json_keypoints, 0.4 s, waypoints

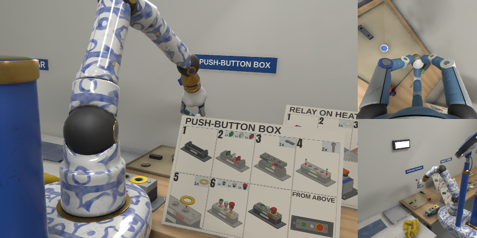R 657 -16 197, 60 6 -80, 31 -94 16, 20, tips 0 -17 145, 15 9 145, -18 10 145. Base. Camera -474 -435 468, 89 39 -23, 41 -91 3
{"arm": {"points": [585.1, -23.6, 292.6, 650.5, 2.8, 193.5, 663.1, -35.0, 199.9], "thumb": [0.0, -17.0, 144.9], "index": [14.5, 9.2, 144.9], "middle": [-17.6, 10.3, 145.5]}, "base": [0.0, 0.0, 0.000]}

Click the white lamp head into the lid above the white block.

{"arm": {"points": [554.2, -3.0, 310.4, 637.1, 16.8, 223.6, 640.2, -23.9, 226.8], "thumb": [0.0, 11.2, 126.8], "index": [-19.8, -9.1, 116.0], "middle": [18.3, -13.2, 114.4]}, "base": [-1.4, 0.0, 0.002]}
